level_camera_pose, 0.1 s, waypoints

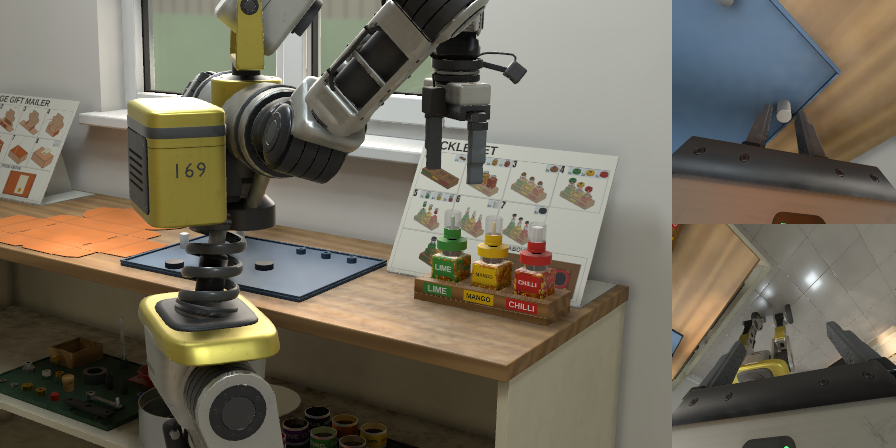R 166 247 1421, 0 100 0, 37 0 -93, 110. L -214 530 2286, 0 100 0, 11 0 99, 32. Base. Camera 1427, 0 23 97, 100 -1 0
R541562605500600500537500407110 L447632822500600500511500599032 B500500500

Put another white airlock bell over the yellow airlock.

L447632822500600500511500599016
